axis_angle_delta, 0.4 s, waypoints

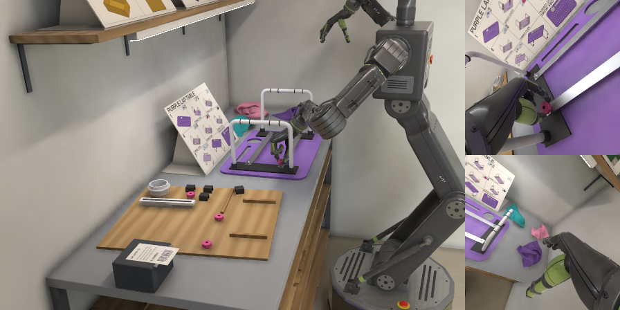R 353 -345 410, -1 0 -100, 100 -1 -1, 96, tips 15 -12 123, 21 106 124, 4 106 125, -13 107 122, -28 104 102. L 408 233 45, -1 14 -99, -99 -12 0, 6, tips 1 -31 125, 29 -60 126, 6 -45 70, -10 -41 62, -21 -40 56. Base. Camera -176 1846 742, 41 -84 -36, -91 -42 -5

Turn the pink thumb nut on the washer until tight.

right position: 0.0 0.0 0.0; rotation: -0.86 0.51 0.10 0.1; thumb: 0.0 0.0 0.0; index: 0.0 0.0 0.0; ring: 0.0 0.0 0.0
left position: 0.0 0.1 -0.1; rotation: 0.34 0.92 -0.20 0.2; gripper: 1.1; thumb: -0.1 0.4 0.0; index: 0.1 -0.5 0.0; middle: 0.0 0.0 0.0; ring: 0.0 0.0 -0.1; little: 0.0 0.0 0.0
base: 0.0 0.0 0.0
